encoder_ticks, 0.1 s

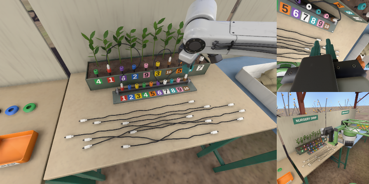R joints 55 93 -95 113 73 -91 24, 875 -118 208, 19 -26 -95, 53 -78 32, 19. Torso joints 458. Base. Head -12 50. Camera 518 179 535, 63 -13 -77, -21 -98 0
2677,3105,965,3330,2882,1011,2316,19,458,0,0,2048,1912,2617

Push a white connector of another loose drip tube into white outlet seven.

2671,3126,941,3366,2905,966,2274,19,458,0,0,2048,1912,2617
